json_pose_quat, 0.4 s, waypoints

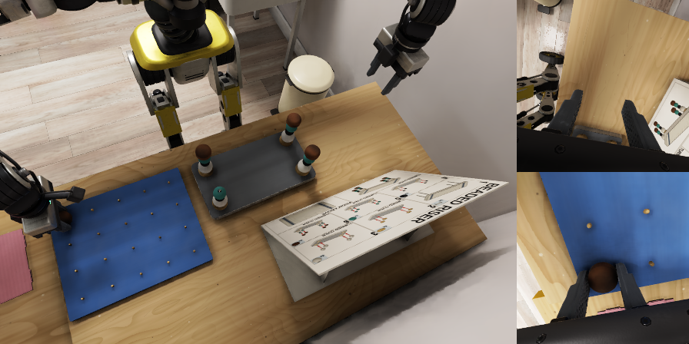R 361 -436 15, 0 0 -100, 100 -2 0, 35. L 377 370 175, 0 0 -100, 100 4 0, 53. Base. Camera 682 -173 740, -32 26 -91, 42 90 11
{"right": {"position": [0.361, -0.436, 0.015], "rotation": [0.000, -0.713, -0.701, 0.001], "gripper": 0.035}, "left": {"position": [0.377, 0.370, 0.175], "rotation": [0.000, -0.692, -0.722, 0.001], "gripper": 0.053}, "base": [0.000, 0.000, 0.000]}

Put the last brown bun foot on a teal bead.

{"right": {"position": [0.366, -0.420, 0.072], "rotation": [-0.001, -0.701, -0.713, 0.000], "gripper": 0.029}, "left": {"position": [0.377, 0.370, 0.176]}}
